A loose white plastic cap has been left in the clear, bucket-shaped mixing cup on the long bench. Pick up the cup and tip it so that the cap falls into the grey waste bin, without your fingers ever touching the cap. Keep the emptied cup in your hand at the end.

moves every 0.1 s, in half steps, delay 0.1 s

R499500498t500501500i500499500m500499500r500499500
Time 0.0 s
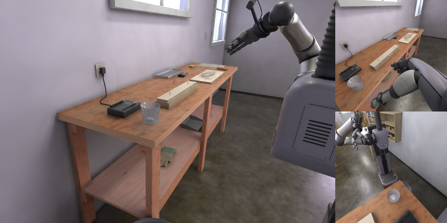C521 R559517459425565509522512597081t513490603i518589604m503590605r489590602e643524462

R490506503497498499500t500509501i500491501m500491500r500491500
R476518515495496498500t500511501i500486501m500488500r500488500
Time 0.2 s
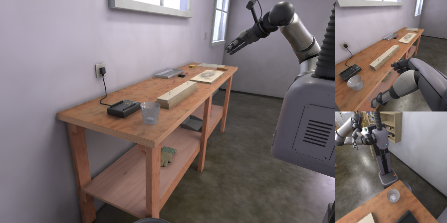C521 R559517459425565509522512597081t513492604i518586605m503587605r489587602e643524462

R457536530489492497500t500514501i500487501m500488500r500489500
R437554544485490497500t500511500i500490500m500489500r500489500
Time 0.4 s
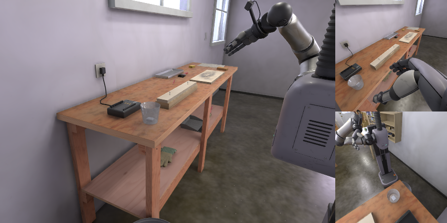C521 R558518460425566507521513597067t513499604i518578605m503580605r489580602e643524462

R423568559482486496500t500510500i500496500m500498500r500494500
R411578567482486496500t500502500m500497500r500497500
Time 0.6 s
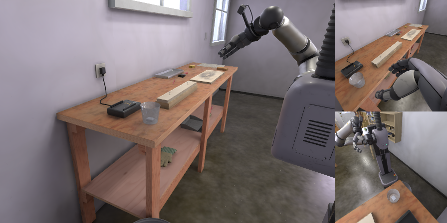C521 R553522463426567502518517597054t513506605i518572606m503574605r490574602e642525463

R408584574484484495500t500508500i500496500m500497500r500498500
R405586577486484496500t501518497i500490499m500493499
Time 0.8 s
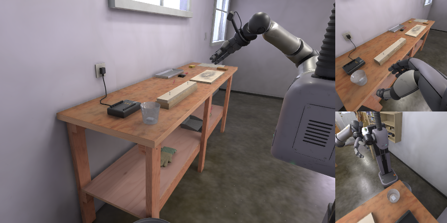C521 R544530470427568494513523596050t513509605i518571606m503573605r490573602e640526464

R405588577489484497500t500503500i500498500m500499500
R406588579491486496500t500493500i500503500m500500501e450490517
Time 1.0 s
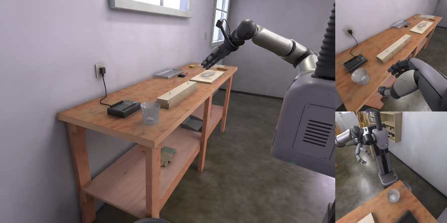C521 R537537476428569488509527596035t513519604i518565605m503569605r490571602e637525466

R406590579495486496500m500501500e435488518
R405592577497488495500
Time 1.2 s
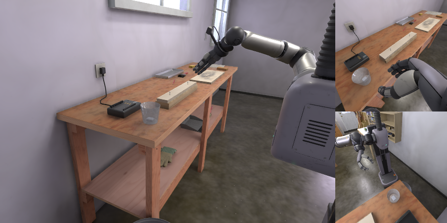C521 R529544482430569484506529596047t513510604i518569605m503571606r490571602e632524467

R405592577502488495500
R406592574506488495500
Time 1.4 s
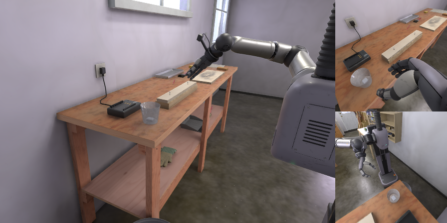C521 R522552488432570481503529596049t513508604i518570605m503570605r490571602e626523468

R407594572511490494500
R407596567515490494500
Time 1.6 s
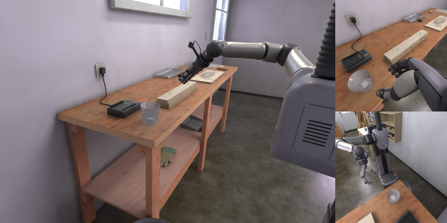C521 R515559494433572480501527596050t513508604i518570605m503570605r490571602e619522469

R412594560517492493500
R418586550520492494500
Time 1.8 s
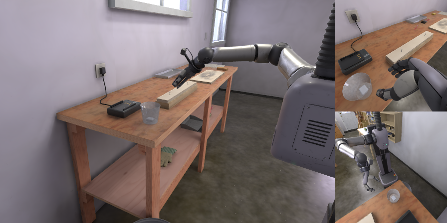C521 R508567500435574482499523597050t513508604i518570605m503570605r490571602e610522470

R430572539518494495500e413524498
R445556529516496496500
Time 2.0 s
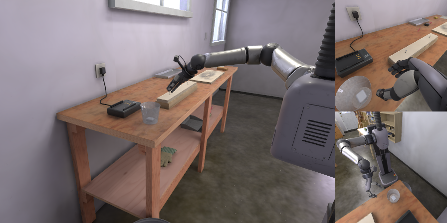C521 R502573504437576484497518598050t513508604i518570605m503570605r490571602e603523470

R464538517
R481520508506500499500
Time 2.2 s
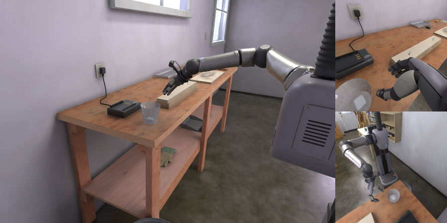C521 R499577506438577486497515599050t513508604i518570605m503570605r490571602e598525470

hold
hold
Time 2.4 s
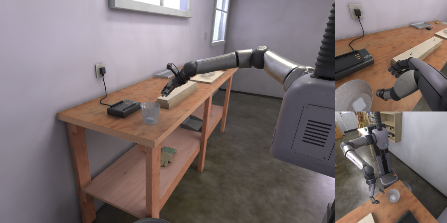C521 R498579506438577487497514599050t513508604i518570605m503570605r490571602e597526469

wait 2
R498498496
R500496496
R500494496
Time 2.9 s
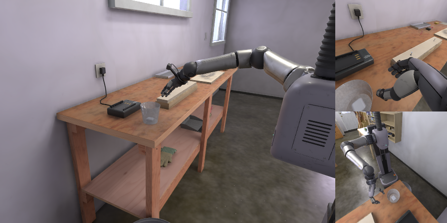C521 R497579506438577487497514599050t513508604i518570605m503570605r490571602e597526469

hold
R500496496
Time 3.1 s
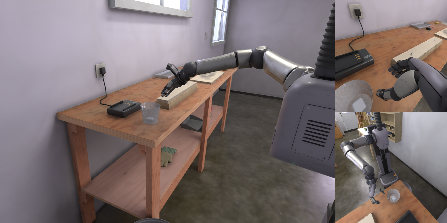C521 R497578506438577487497514599050t513508604i518570605m503570605r490571602e597525469

hold
hold
R486514487t500506500i500495500m500495500r500495500
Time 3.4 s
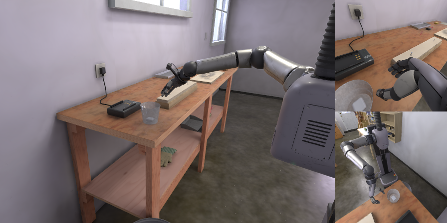C521 R497578506438577487497514599050t513508604i518570605m503570605r490571602e597525469

R471530479
R456550473t500506500i500495500m500495500r500495500
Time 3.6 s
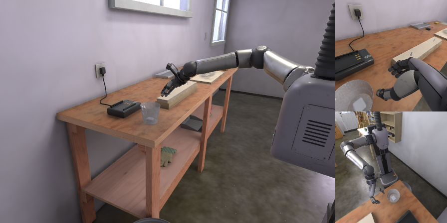C521 R497579506438577487497514599048t513509604i518569605m503569605r490570602e597525469

R448560473t500504500i500495500m500495500r500495500
R446564479t500504500i500495500m500495500r500495500
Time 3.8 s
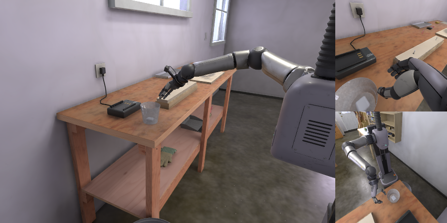C521 R493583504438577487497514599039t513514604i518565605m503565605r490566602e591528468

R450560483t500504500i500495500m500496500r500495500
R459550487t500504500i500495500m500496500r500495500
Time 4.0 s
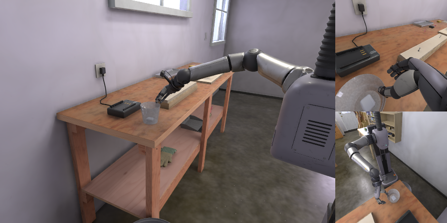C521 R489589502438578487497514599033t513516604i518562605m503562605r490563602e586530467

R469536489t500504500i500495500m500496500r500495500
R482520491t500504500i500494500m500496500r500495500
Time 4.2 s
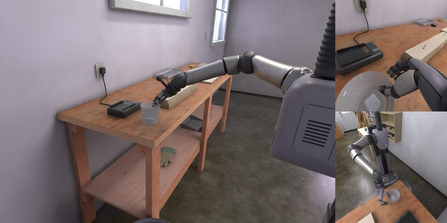C521 R485593501438577487497514599028t513518604i518559605m503560605r490560602e582532466

Rt500504500i500494500m500496500r500495500
R498502496t500504500i500494500m500496500r500494500
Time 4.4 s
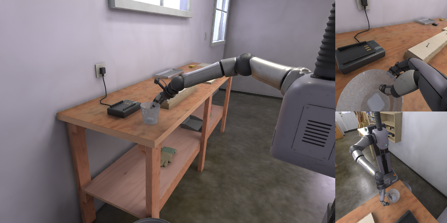C521 R484594501438577487497514599025t513520604i518556605m503558605r490557602e581533465

Rt500504500i500494500m500496500r500494500
Rt500504500i500494500m500496500r500494500
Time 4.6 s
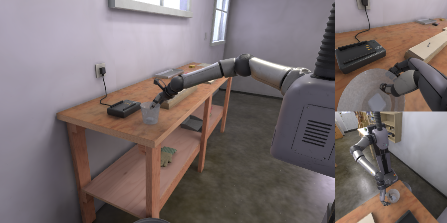C521 R484595501438577487497514599018t513523604i518552606m503555605r490553602e581533465

Rt500504500i500494500m500496500r500494500
Rt499505500i500494500m500496500r500494500
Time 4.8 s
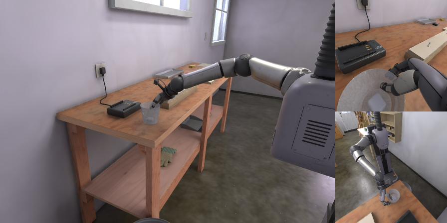C521 R484595501438577487497514599014t513524605i518549606m503553605r490550602e581533465

Rt499505500i500494499m500495500r500494500
Rt500505500i500496499m500495500
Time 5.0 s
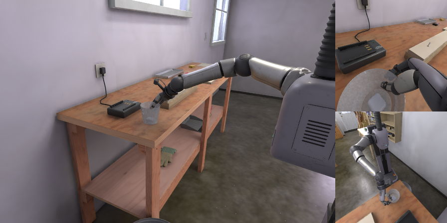C521 R484595501438577487497514599007t513528605i518545606m504550605r490546603e581533465

R501496497t500505500m500495500
R501486497t500501500m500495500
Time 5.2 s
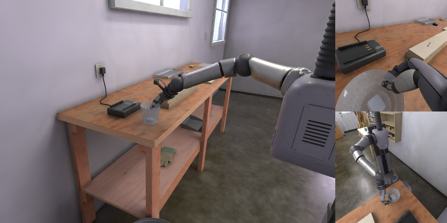C521 R484595501438577487497514599003t512529605i518543605m503547605r490543603e581533465

R501472497t500502499m500501500r500497500
R500448496t501507497i499495498m500500499r500496500
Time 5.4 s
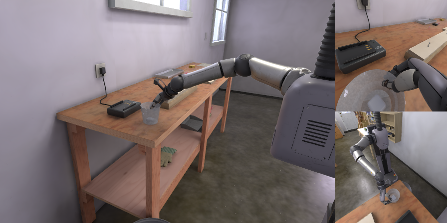C521 R484594501438577487497514599001t512530605i518543606m503544605r490543603e581532465

R497430490502494499500t502513495i499493497m500499498e515474503
R489424465502482499500t502515495i499491497m500497499r500497498
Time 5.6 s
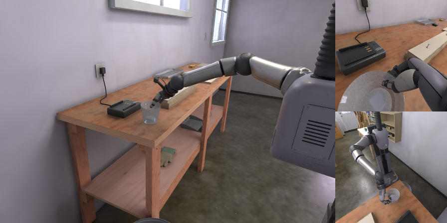C521 R484590501438577487497514599000t512531604i517543605m503545605r489540603e582530465

R482432440502468499500m500497499
R475442418502456499500t501513496i499490496
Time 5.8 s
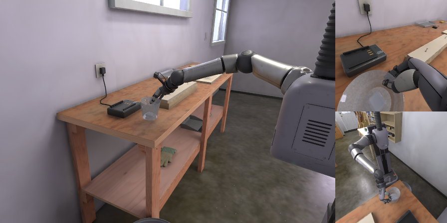C521 R483586500439578486494513599000t513532604i517543605m503545604r489540603e583529466

R472450408502450499500
R471458407501448497500r501499500
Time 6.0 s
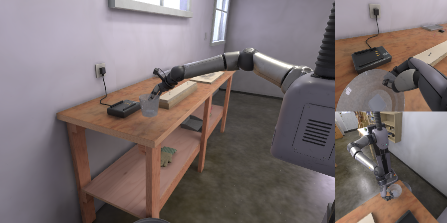C521 R481581494441578480484513598000t513532604i517543606m503544604r489539602e584527466

R471462407503448496500
R473468406505448497500e494500497
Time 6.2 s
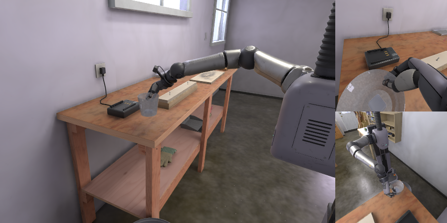C521 R479578486445578472470513595000t512532604i516543605m503544604r489539602e584525465

R473472406505448497500
R476478407507448496500
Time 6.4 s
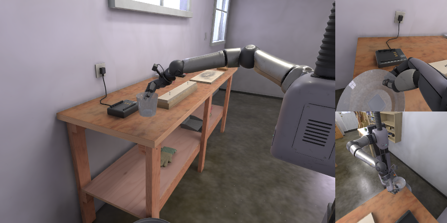C521 R477575477451580464454512588000t512533604i516543605m503544604r490539602e583525465

R477482408508450498500
R478486410510450497500
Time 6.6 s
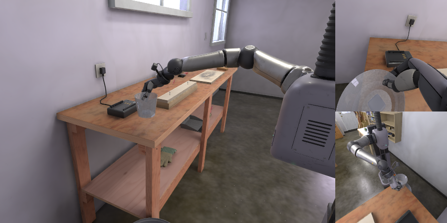C521 R475573472456580460445511583000t512533604i516543605m503544604r490539602e582525464

R480492411510450497500
R480496411512448498500
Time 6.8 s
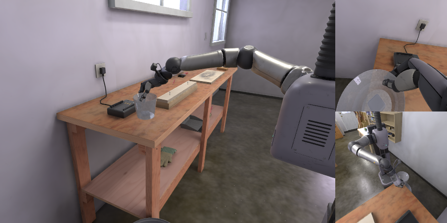C521 R473572463464582456432509573000t512533604i516543605m503544604r490539602e579525463

R481500413512448498500
R482504414513448500500e471522488
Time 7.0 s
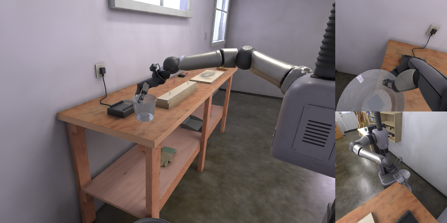C521 R472572456471584454423508563000t512533604i516543605m503544604r490539602e577526462

R484506418514452501500e471524488
R488508430513458502500
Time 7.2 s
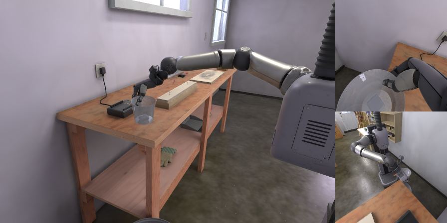C521 R470573450477586454415506552000t512533604i516543605m503544604r490539602e575528461

R492508446510466502500
R495504464507478501500
